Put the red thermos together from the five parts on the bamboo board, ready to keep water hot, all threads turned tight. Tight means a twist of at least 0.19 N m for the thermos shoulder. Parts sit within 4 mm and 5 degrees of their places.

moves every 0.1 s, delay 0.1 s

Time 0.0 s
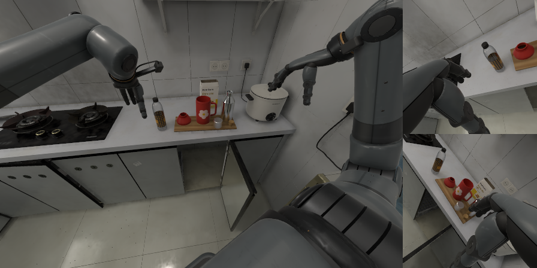C542 R572549352501600500449500586096t517487622i529606624m506607625r482607621e607578293 L445566358500600500550500414096t517513622i529394623m506393625r482393621e405531264

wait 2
Re500500498 L500501500e499498500
R500501500e499499496 Le498495500
Re499498494 Le498493500
Re498497492 Le497492500
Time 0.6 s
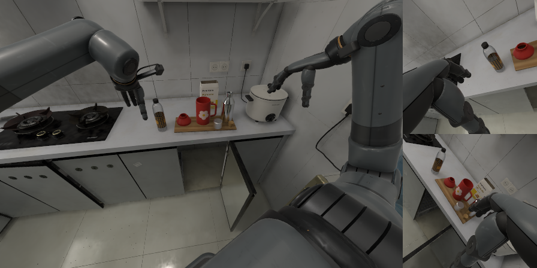C542 R572552352500600500449500586096t517487622i529606624m506607625r482607621e606580292 L445568358500600500550500414096t517513622i529394623m506393625r482393621e405532264

Re498496491 Le497490500
Re498496490 Le497488500
Re497495490 Le497489500
Re497494490 Le498489500
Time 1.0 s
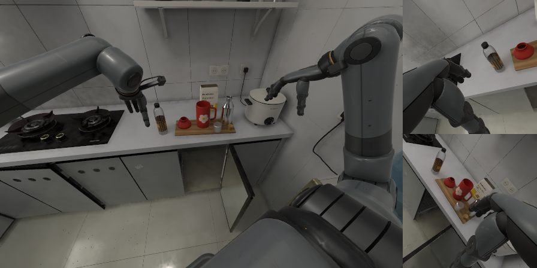C542 R573560352501600500449500586096t517487622i529606624m506607625r482607621e606586289 L445576358500600500550500414096t517513622i529394623m506393625r482393621e404536265

R499500500e498494490 Le498489500
Re498495491 Le498491500
Re498495492 Le499492500
R500499500e498496494 L499499500e499494500
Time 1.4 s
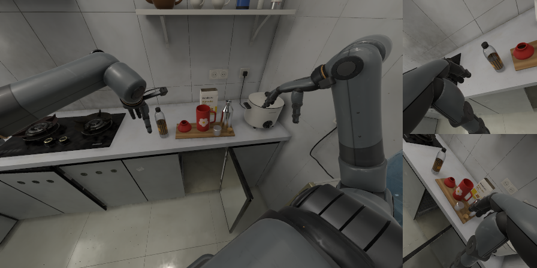C542 R572567352501600500449500586096t517487622i529606624m506607625r482607621e605591285 L445584358500600500550500413096t517513622i529394623m506393625r482393621e403539265

Re499497497 Le499496500
hold
hold
L500499500
hold
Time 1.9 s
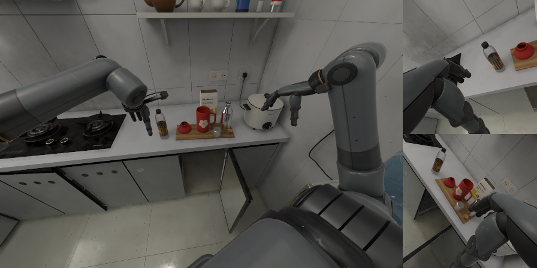C542 R572569352501600500449500586096t517487622i529606624m506607625r482607621e604593283 L445586358500600500550500413096t517513622i529394623m506393625r482393621e403539265

hold
B501500499
B506500495
L500500500 B515500487
B525499477
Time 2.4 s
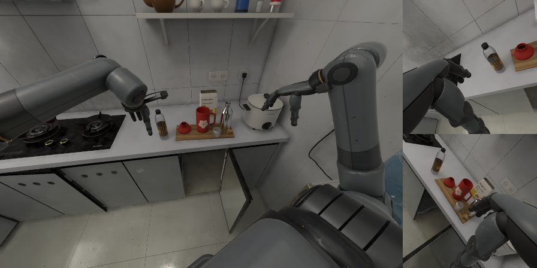C542 R572569352501600501449500586096t517487622i529606624m506607625r482607621e604593284 L445585359500600500550500414096t517513622i529394623m506393625r482393621e403539265

R499501503 L499502504 B535499468
B543498462
B550498458
L501501502 B557498452
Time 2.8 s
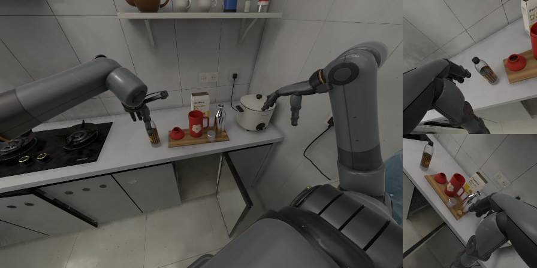C542 R573569352501600500449500586096t517487622i529606624m506607625r482607621e604593282 L445586358500600500550500414096t517513622i529394623m506393625r482393621e404539261

L501500501 B562497448
B565496443
R501501502 B567496441
B568496443
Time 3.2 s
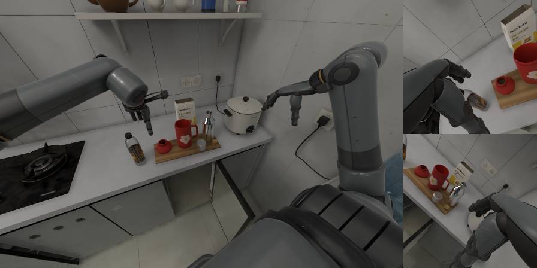C542 R573569352501600500449500586096t517487622i529606624m506607625r482607621e605593282 L446586358500600500550500413096t517513622i529394623m506393625r482393621e404539260

B568496443
B566496444
B563497447
B557497452
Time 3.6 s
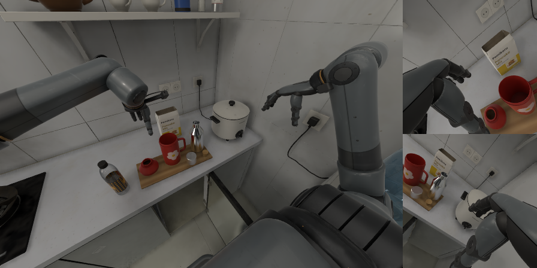C542 R573569352501600500449500586096t517487622i529606623m506607625r482607621e605593282 L446586358500600500550500413096t517513622i529394623m506393625r482393621e404539260

B551498457
B544498462
R501499498 B537498470
R500499498 B528499476
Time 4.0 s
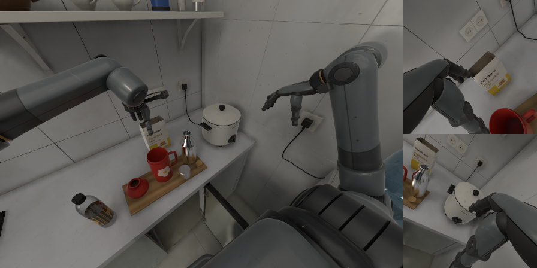C542 R573569352501600500449500586096t517487622i529606623m506607625r482607621e604593282 L446586358500600500550500413096t517513622i529394623m506393625r482393621e404539261

L500499498 B517499487
R499499497 L499499497 B508499495
R500498496
hold
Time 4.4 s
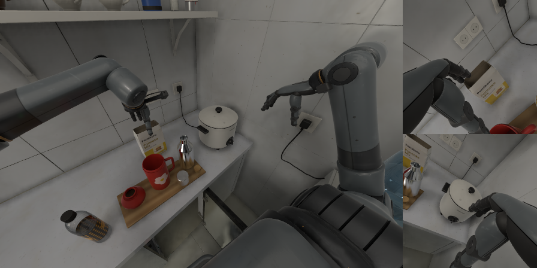C542 R572570352501600500449500586096t517487622i529606623m506607625r482607621e604593282 L445586358500600500550500414096t517513622i529394623m506393625r482393621e403539264

hold
hold
hold
hold
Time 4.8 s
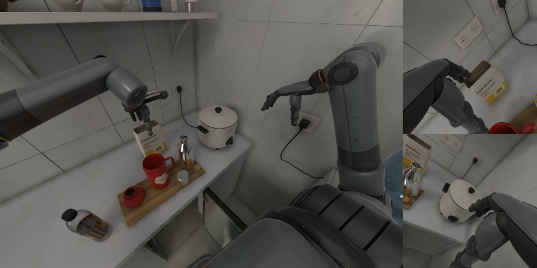C542 R572569352501600500449500586096t517487622i529606623m506607625r482607621e604593283 L445586358500600500550500413096t517513622i529394623m506393625r482393621e403539265

hold
L500499498
hold
R499500500t500501501i500499501m500498500r500498500 L500501500t500499500i500501500m500502500r500502500 B500500500
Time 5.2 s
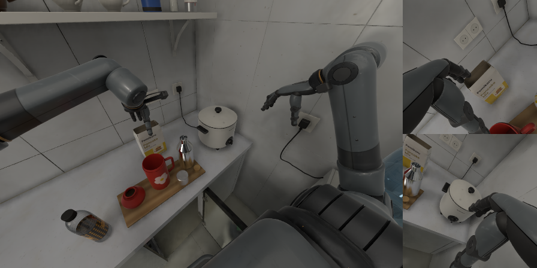C542 R573569352501600500449500586096t517487622i529606623m506607625r482607621e604593283 L445586358500600500550500413096t517513622i529394623m506393625r482393621e403539265

R490503502500499500500t500507502i499493501m500493500r501493500e506494495 L496508495500499500500t500493502i499507501m500507500r501507500
R478507504500498500500t500511502i499489501m500488500r501488500e513486489 L491517488500498500500t500489502i499511501m500512500r501512500
R465511505500498500500t500514501i499486500m500488500r501489500e514481490 L484527479500496500500t500491501i499512501m500512500r501512500
R455513506500497500500t500513500i499488500m500488500r501488500e508485500 L480535473500495500500i499506500m500505500r500505500
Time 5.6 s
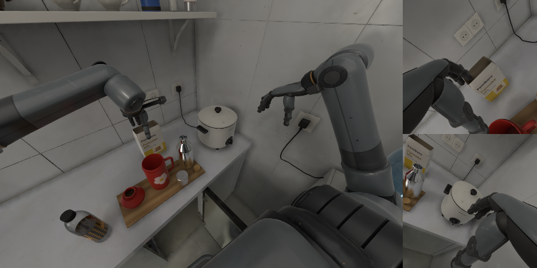C542 R566571353501600500448500585085t517496624i528596625m506598625r483597621e606589280 L443590355500600500552500415085t517505624i528403625m506402625r483403621e400540263

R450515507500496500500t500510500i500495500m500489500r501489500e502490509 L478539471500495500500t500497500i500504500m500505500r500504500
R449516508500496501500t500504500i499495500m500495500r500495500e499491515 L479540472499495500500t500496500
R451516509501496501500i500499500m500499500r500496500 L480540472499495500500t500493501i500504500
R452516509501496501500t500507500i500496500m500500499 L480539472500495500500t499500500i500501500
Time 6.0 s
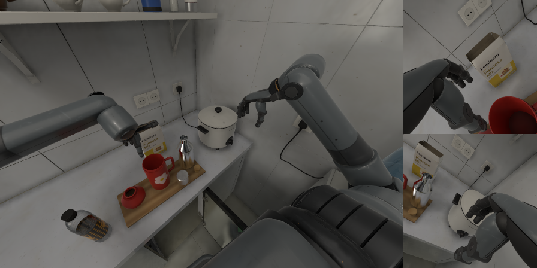C542 R546578357501600500443501582064t517507624i527587625m506587625r484587621e609583284 L434607343500600500558500419074t517499624i528409625m506409625r483408621e392546255

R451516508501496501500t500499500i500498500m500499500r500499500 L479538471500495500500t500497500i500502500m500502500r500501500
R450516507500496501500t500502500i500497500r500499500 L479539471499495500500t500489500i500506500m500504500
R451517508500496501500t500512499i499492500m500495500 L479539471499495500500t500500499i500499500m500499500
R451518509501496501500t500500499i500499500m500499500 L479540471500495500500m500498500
